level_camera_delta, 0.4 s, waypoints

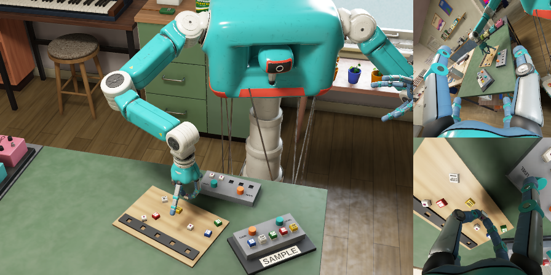R -83 1050 1064, 1 100 0, 89 -1 -45, 9, tips 0 -12 123, 85 0 117, 0 11 123, -85 0 117. L 485 803 1179, -96 21 -16, -17 -3 98, 126, tips 0 73 123, 73 0 123, 0 -73 123, -73 0 123. Base. Camera 1125, -1 62 79, 100 2 0

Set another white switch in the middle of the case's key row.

R584501562500495500491t500506497i494500504m500490495r500500500 L500500500 B500500500
